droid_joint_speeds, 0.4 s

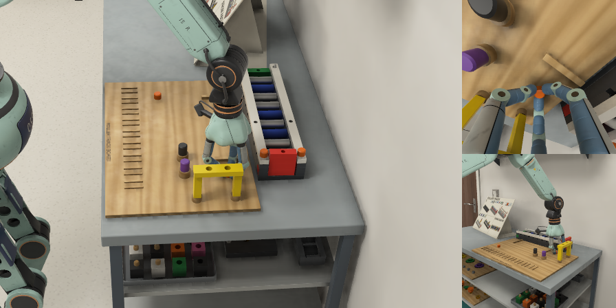R joints 20 48 87 -2 37 -25, 547 -216 885, 6 -7 -100, 99 12 5, 11, tips 0 -13 145, 13 7 146, -12 7 146. Torso joints 320. Base. Camera 344 -1460 1951, 13 77 -63, 99 -11 6

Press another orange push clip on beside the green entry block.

[-0.08, -0.15, -0.03, 0.00, 0.21, -0.07, 1.00, 0.000, 0.000, 0.000, 0.000, 0.000, 0.000, 0.002, -0.002, 0.000, 0.000, 0.000, 0.000, 0.000]
